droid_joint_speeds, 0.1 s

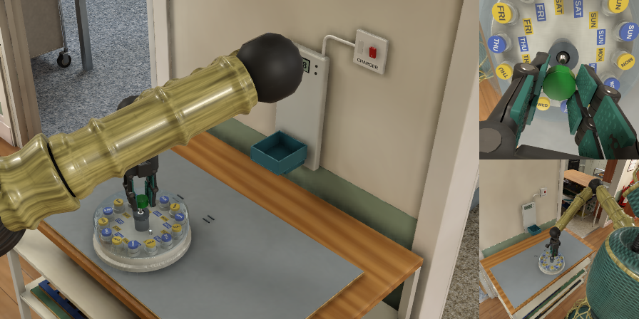R joints 112 31 48 124 -89 -55 -155, 569 -76 156, -1 1 -100, 87 -50 -1, 31. Torso joints 703. Base. Camera -396 -1066 1243, 66 48 -58, 60 -80 2

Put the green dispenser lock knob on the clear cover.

[-0.04, -0.11, 0.03, -0.10, 0.04, 0.01, 0.00, 0.80, 0.000, 0.000, 0.000, 0.00]
